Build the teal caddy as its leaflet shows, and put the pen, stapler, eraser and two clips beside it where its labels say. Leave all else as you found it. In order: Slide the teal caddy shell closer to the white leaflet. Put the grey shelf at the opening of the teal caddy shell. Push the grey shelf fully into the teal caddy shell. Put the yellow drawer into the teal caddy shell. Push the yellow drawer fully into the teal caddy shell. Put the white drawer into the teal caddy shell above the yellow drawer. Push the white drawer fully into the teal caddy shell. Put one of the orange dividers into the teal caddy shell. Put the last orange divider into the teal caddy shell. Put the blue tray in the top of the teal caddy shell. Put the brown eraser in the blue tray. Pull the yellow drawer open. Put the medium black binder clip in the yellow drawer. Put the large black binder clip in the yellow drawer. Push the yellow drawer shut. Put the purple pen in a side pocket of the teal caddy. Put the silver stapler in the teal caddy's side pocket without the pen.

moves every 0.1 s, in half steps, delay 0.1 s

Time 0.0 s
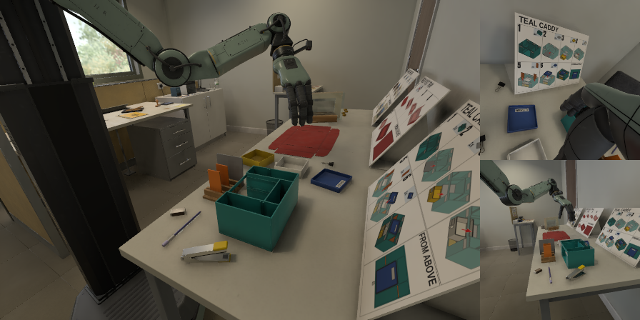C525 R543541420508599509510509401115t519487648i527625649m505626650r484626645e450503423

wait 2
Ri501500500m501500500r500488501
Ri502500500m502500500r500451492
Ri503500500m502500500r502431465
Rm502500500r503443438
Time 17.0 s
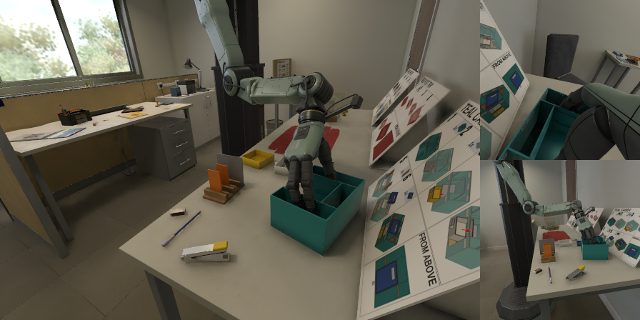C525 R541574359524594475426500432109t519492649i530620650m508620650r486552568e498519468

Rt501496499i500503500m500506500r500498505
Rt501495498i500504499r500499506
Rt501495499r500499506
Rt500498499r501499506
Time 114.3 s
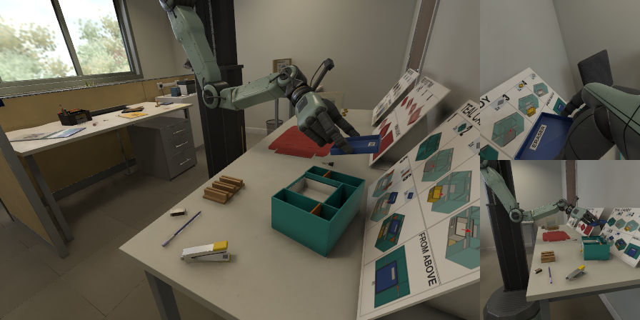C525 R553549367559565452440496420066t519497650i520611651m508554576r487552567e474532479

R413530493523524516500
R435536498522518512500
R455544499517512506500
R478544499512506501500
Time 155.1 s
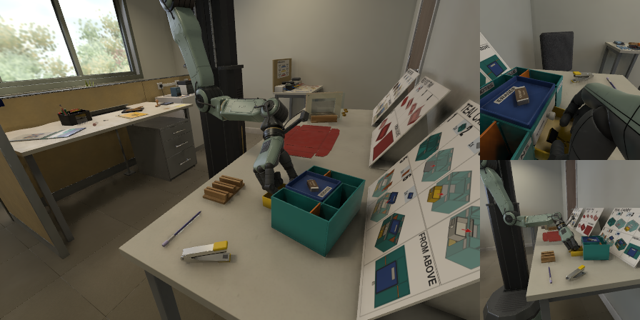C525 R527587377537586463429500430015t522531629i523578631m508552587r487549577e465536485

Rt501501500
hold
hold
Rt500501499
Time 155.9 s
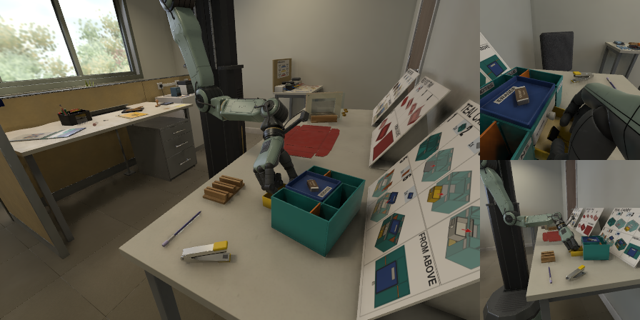C525 R527587377537586463429500430013t523533628i523578631m508552589r487548579e465536485

R490494489t499492502i499506500
R488492489t499489502i499509500
R488492489t497486505i498510502
R488492489t496484511i498510508
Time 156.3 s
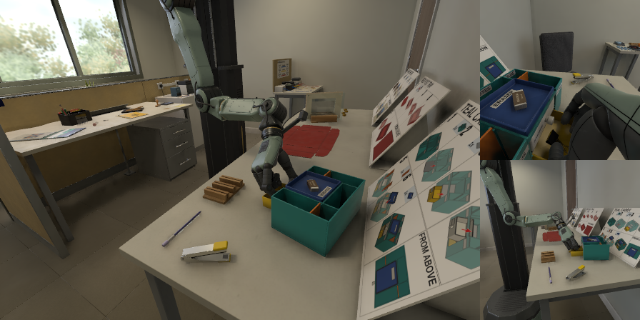C525 R525585375537586463429500430027t522523630i522586631m508552589r487548579e465536484

R488492489t497482515i498507511
Rt498488511i499504508
R498500500t500497504i499506505
Rt502500499i499509504
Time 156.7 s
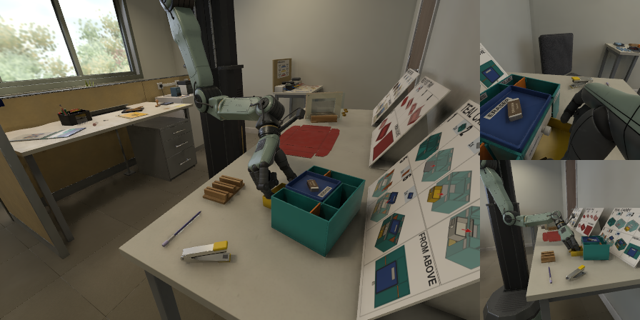C525 R523583374537585463429500430042t518510646i521591641m508552589r487548579e464536484

Rt498502497i498510503
R502508500t494502497i498510502
R498510500t495502497i498510501
Rt499500498
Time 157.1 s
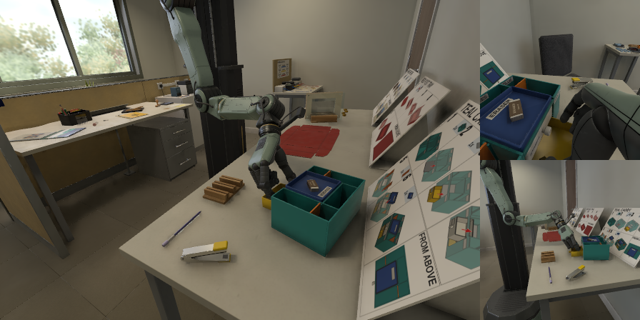C525 R523583374537585463429500430040t515514642i520595644m508552589r487548579e465536484

Ri499509501
Rt502499500
Rt503499500i499510501
R497510497i499510500
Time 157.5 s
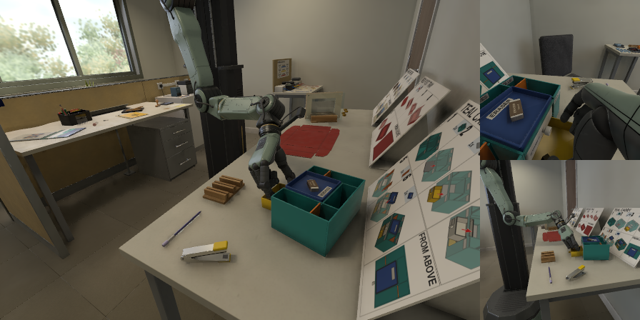C525 R523583374536585462429499430040t516514641i520596644m508552589r487548579e465536484

Rt502499500i498510500
Ri498511500
Rt501498500
hold
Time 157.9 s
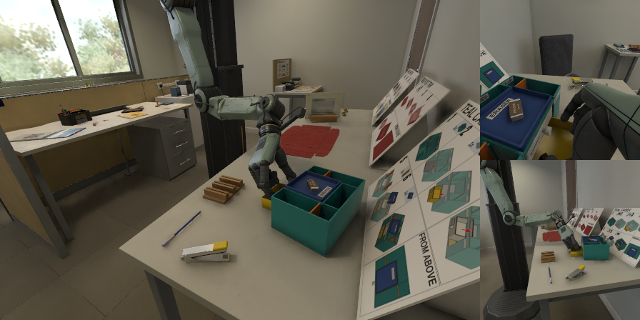C525 R523583374536585463429499430041t519514641i520596643m508552589r487548579e465536484

Ri498512500
hold
hold
R496500499
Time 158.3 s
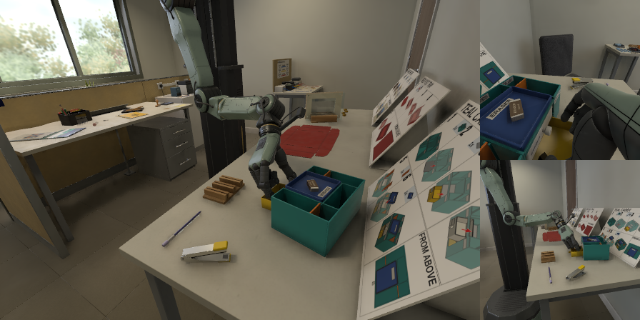C525 R523583374537585463429500430042t519513641i519597643m508552589r487548579e465536484

R496490499i498512500
R499482498i499508500
R502476500i501494500
R501484502i501490500
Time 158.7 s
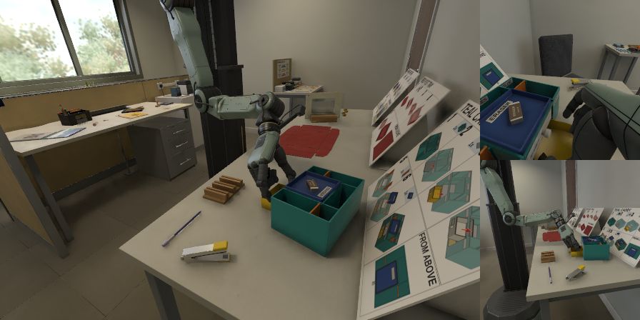C525 R523579374537585463429500430048t519512641i518607643m508552589r487548579e465536484

Ri501491500
Rt499500500i501496500
Rt498500500
Rt495500500
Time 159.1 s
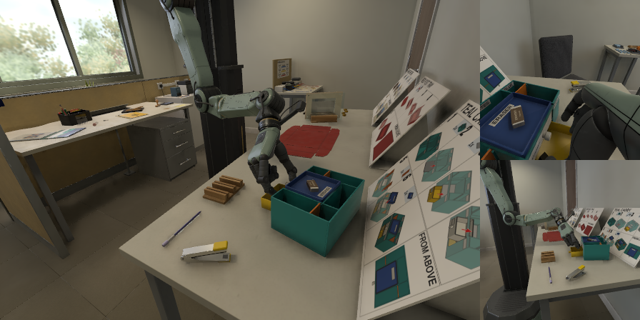C525 R523579374537586463429500430044t519512641i519598643m508552589r487548579e465536484

Rt497500499
Rt499500499
Rt501499500
Rt502499500
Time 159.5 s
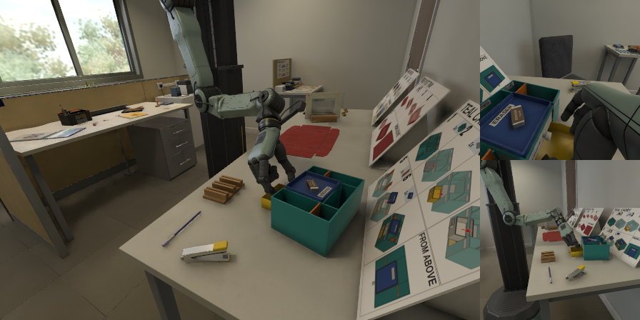C525 R523579374537586463429500430044t516512641i519598643m508552589r487548579e465536484

R498500500t502499500
Rt502500500
Rt502500500
hold
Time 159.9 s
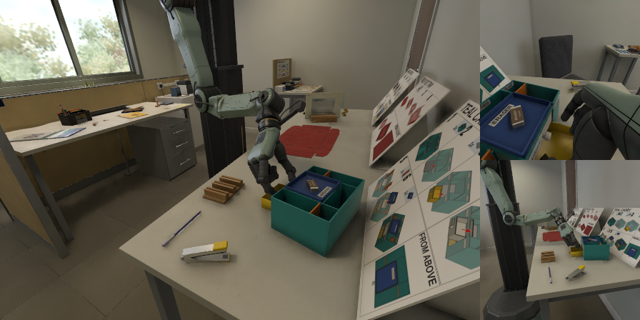C525 R523579374537586463429500430044t518512641i519598643m508552589r487548579e465536484

Rt502499500
Rt501502499
R497498497t502497504i500503505
R492498492t502492506i500506506
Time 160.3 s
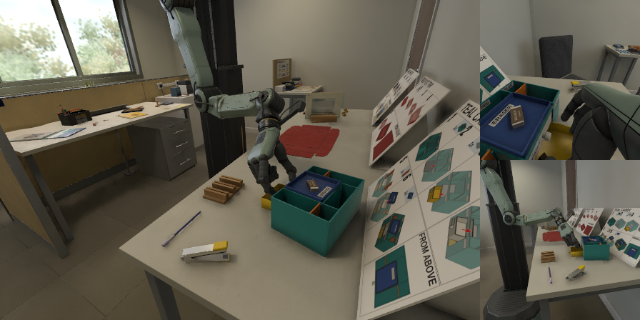C525 R523579374537586463429500430044t520512641i519598644m508552589r487548579e464536484

R486498488t502490506i500508505
R484498488t501490503i500509502
R484498490t498490501i500510501
R486500490t500489500i500509500
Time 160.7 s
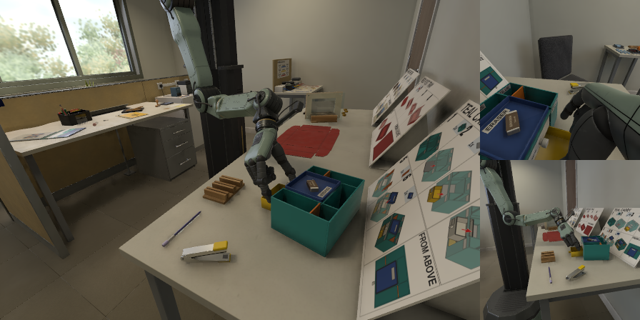C525 R520578371537586463429500430062t522500648i519610650m508552589r487548579e464536483

R486500488t504491500
R486498488t503495500
R490498491t501500501i500501500
hold
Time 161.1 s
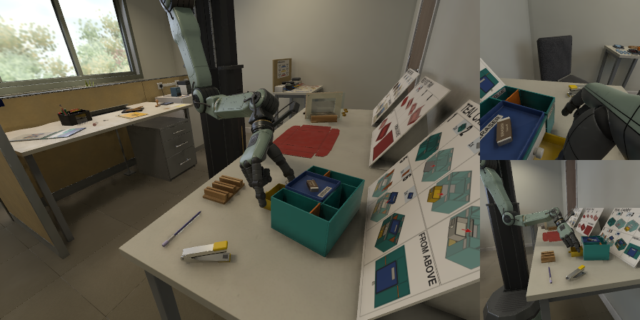C525 R517578369537586463429500430076t524489648i519617650m508552589r487548579e463536482

Rt498503501
Rt497502500
Rt497502500
hold
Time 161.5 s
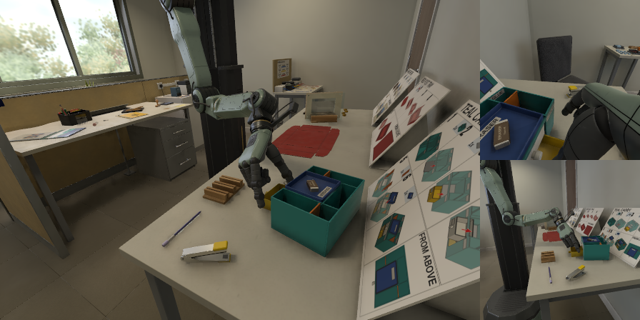C525 R517578369537586463429500430073t521492649i519618650m508552589r487548579e463536482

Rt498501500
hold
hold
hold
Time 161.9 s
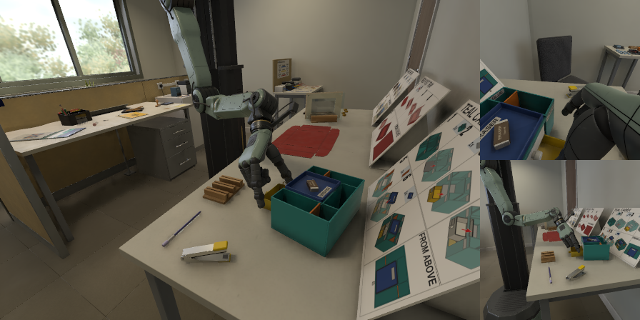C525 R517578369537586463429500430072t519493649i519618650m508552589r487548579e463536482

hold
hold
Rt500499500
hold
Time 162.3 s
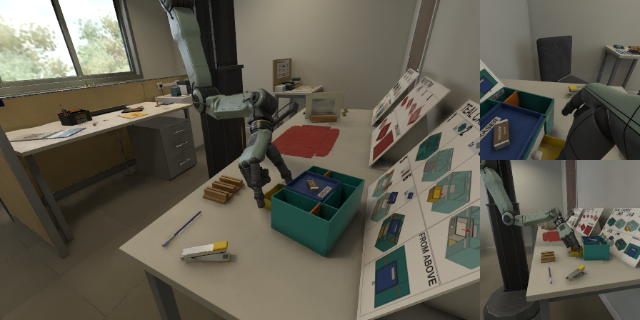C525 R517578369537586463429500430072t519493649i519618650m508552589r487548579e463536482

hold
hold
Rt501500500
hold
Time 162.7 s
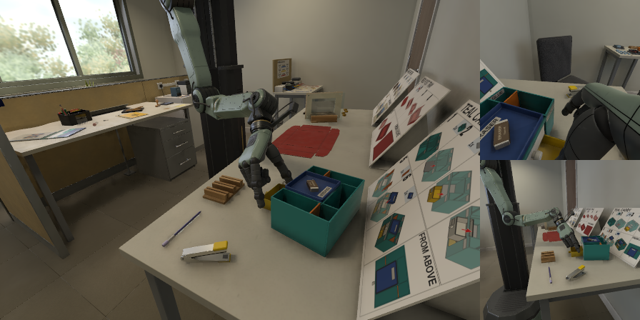C525 R517578369537586463429500430073t519492649i519618650m508552589r487548579e463536482

hold
hold
hold
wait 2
Rt500501500
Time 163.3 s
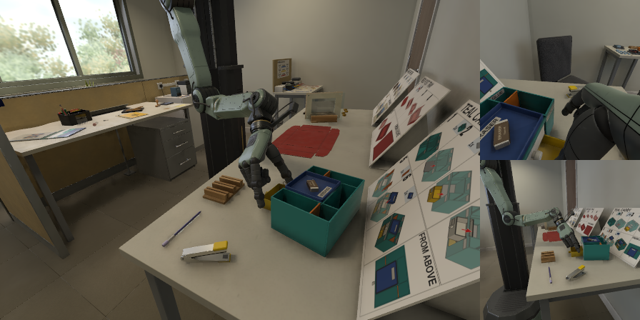C525 R517578369537586463429500430073t520493649i519618650m508552589r487548579e463536482

hold
hold
hold
Rt500499500
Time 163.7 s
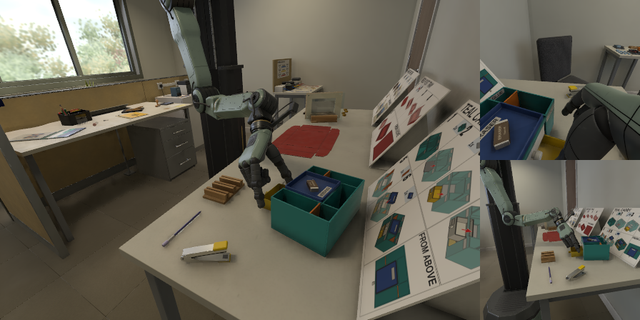C525 R517578369537586463429500430072t520494649i519618650m508552589r487548579e463536482

hold
hold
hold
hold
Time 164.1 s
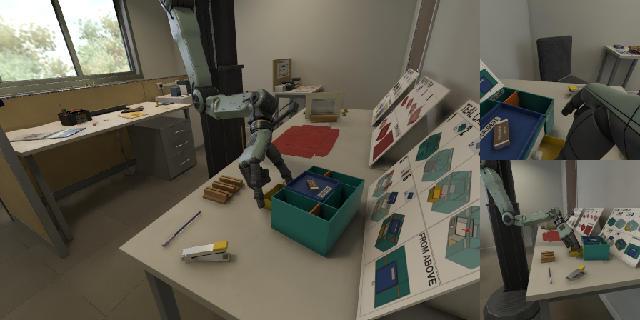C525 R517578369537586463429500430073t520493649i519618650m508552589r487548579e463536482

hold
hold
hold
hold
hold
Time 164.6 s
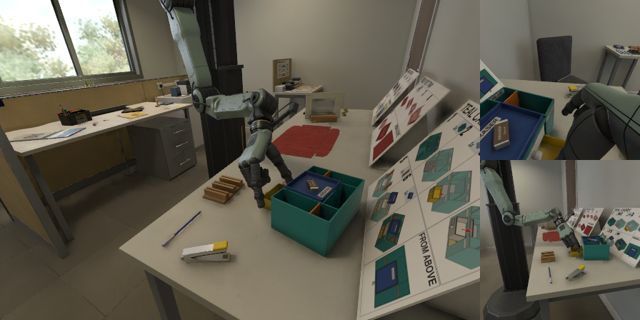C525 R517578369537586463429500430073t520493649i519618650m508552589r487548579e463536482

hold
Rt500501500
R498500500499500498500
R494502499490498489500
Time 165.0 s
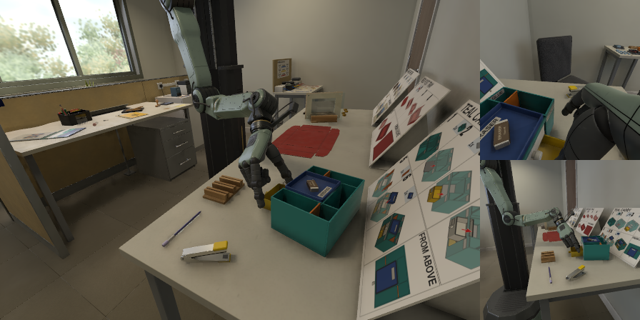C525 R517578369537585463429500430072t520493649i519618650m508552589r487548579e463536483

R492506498484496484500
R490506500481494479500
R490504500481494479500
R490506500481496479500
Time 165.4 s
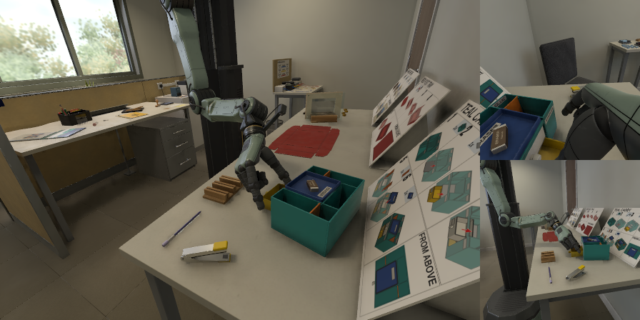C525 R515579368552572453432501427072t520494649i519618650m508552589r487548579e456539489

R490506498481496479500
R490508498481496479500
R490506498479496478500t499499500
R492508498479494478500
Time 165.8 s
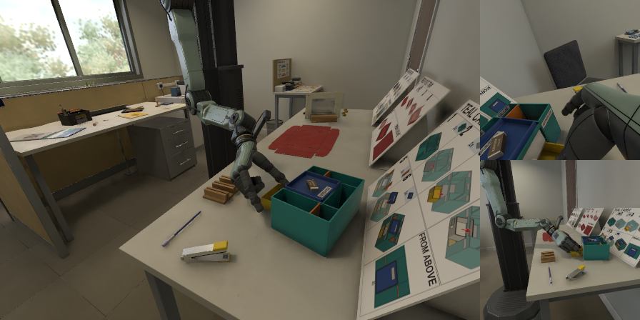C525 R514579367562557446434500425072t519493649i519618650m508552589r487548579e452540495

R492508498482494481500
R494510499489498487500
R498512500
R500510500499500498500t501500500
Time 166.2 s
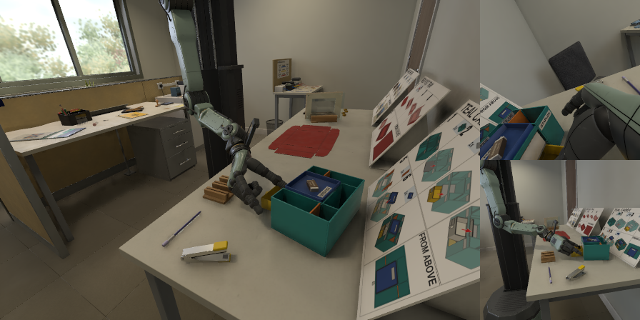C525 R513581366569546443436500423073t519493649i519618650m508552589r487548579e450540496

R498506501
R498506501
R498508501
R498508501
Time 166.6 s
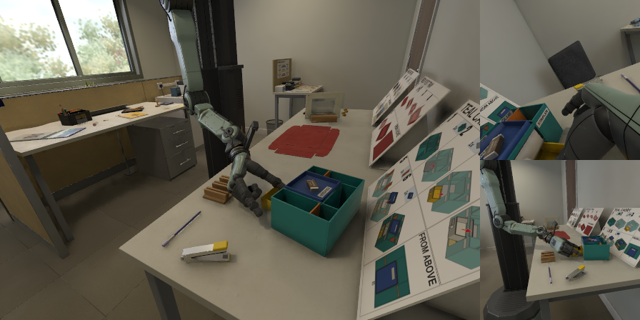C525 R513583367569545443437500423073t519493649i519618650m508552589r487548579e450541496

R498506501
R500506502
R500506502
hold
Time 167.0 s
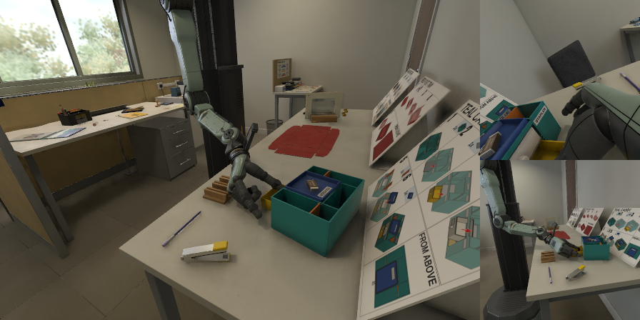C525 R512584367569545443436500423073t519493649i519618650m508552589r487548579e450541496

hold
hold
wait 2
Rt500501500
hold
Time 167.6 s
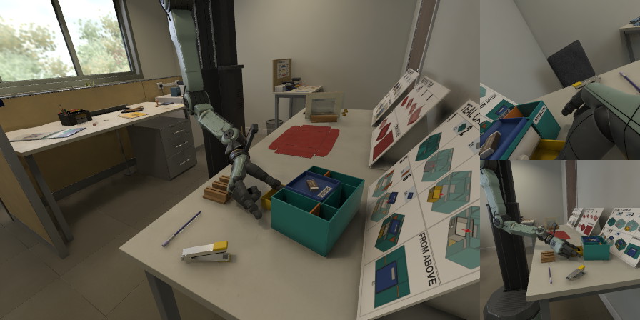C525 R512584367569545443436500423073t519493649i519618650m508552589r487548579e450541496

hold
hold
Rt500499500
hold
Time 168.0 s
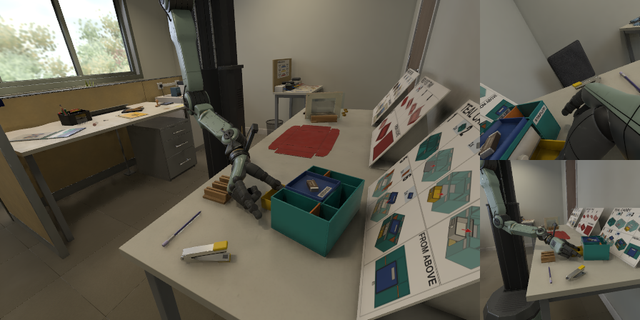C525 R512584367569545443436500423072t519493649i519618650m508552589r487548579e450541496

hold
hold
hold
hold
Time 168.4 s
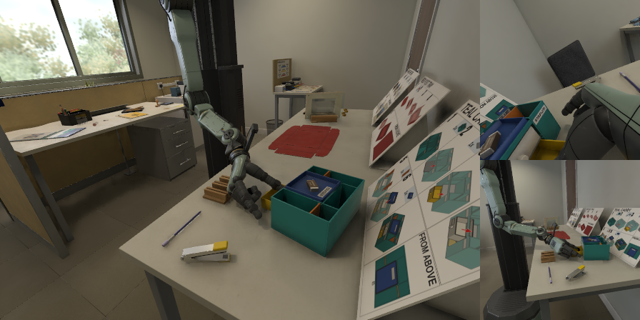C525 R512584367569545443436500423073t519493649i519618650m508552589r487548579e450541496

hold
hold
hold
hold
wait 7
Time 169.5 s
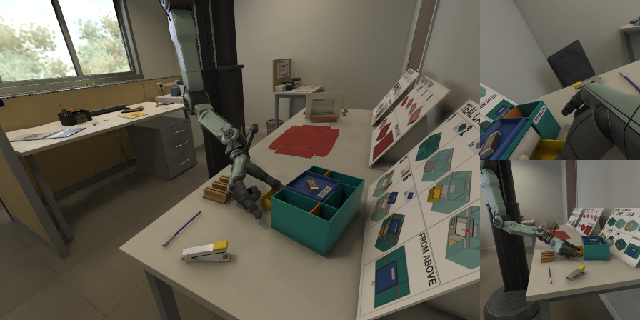C525 R512584367569545443436500423073t519493649i519618650m508552589r487548579e450541496

hold
hold
hold
hold
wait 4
